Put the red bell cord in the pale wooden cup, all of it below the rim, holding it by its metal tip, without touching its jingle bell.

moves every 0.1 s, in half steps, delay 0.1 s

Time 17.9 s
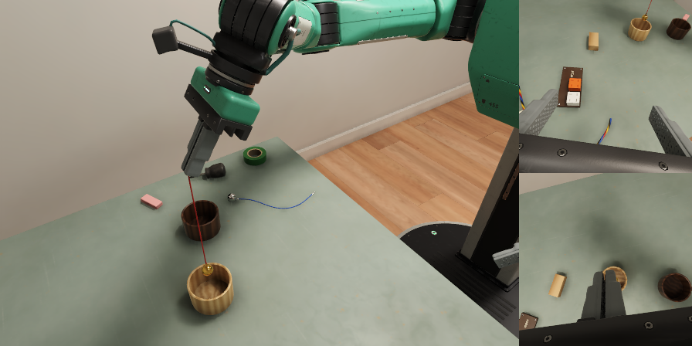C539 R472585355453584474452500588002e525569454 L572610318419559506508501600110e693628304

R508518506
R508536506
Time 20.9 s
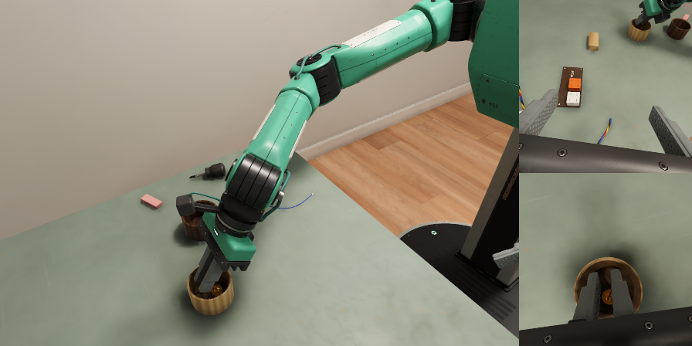C539 R468646352453584474452500588014e527599454 L572610318419559506508501600110e693628304

R508472506
R515450510
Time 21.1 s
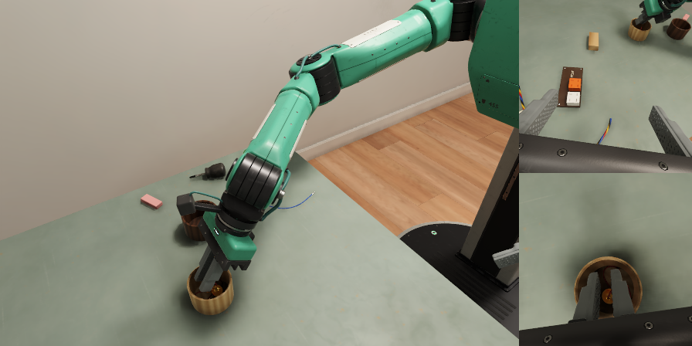C539 R468646352453584474452500588014e526599455 L572610318419559506508501600110e693628304

R524432514500500500518
R534424521
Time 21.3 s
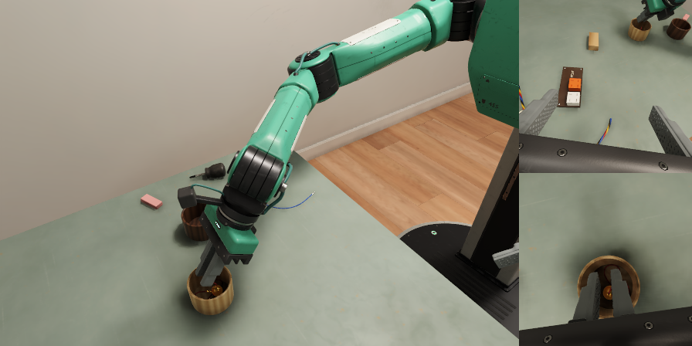C539 R469641353453584474452500588014e525597456 L572610318419559506508501600110e693628304

R539428525500500500534
R543434525
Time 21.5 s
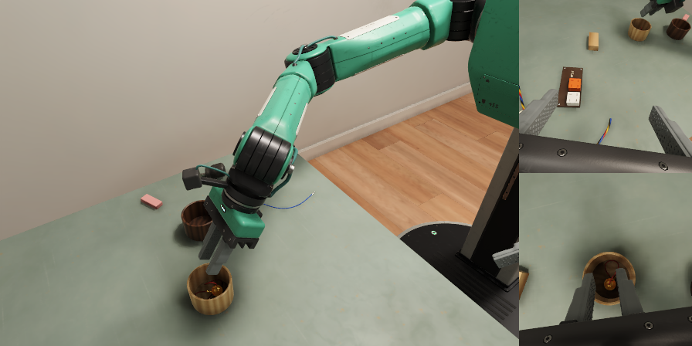C539 R473633355453584474452500588032e524595459 L572610318419559506508501600110e693628304

R542442524
R532458520
